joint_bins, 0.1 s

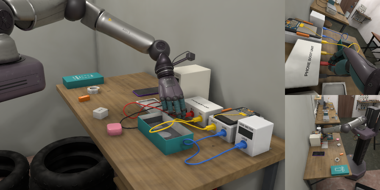R joints -17 87 -65 84 41 50 98, 489 -307 30, 14 -14 -98, -71 -70 0, 2, tips 15 39 124, 24 55 126, 6 56 125, -10 40 66, -21 39 59. Torso joints 791. Base. Camera -229 -730 408, 73 59 -35, 63 -78 0

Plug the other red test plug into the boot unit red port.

129 129 128 125 128 130 129 0 128 129 128 128 126 128 128 127 128 128 128 128 128 128 128 128 128 128 128
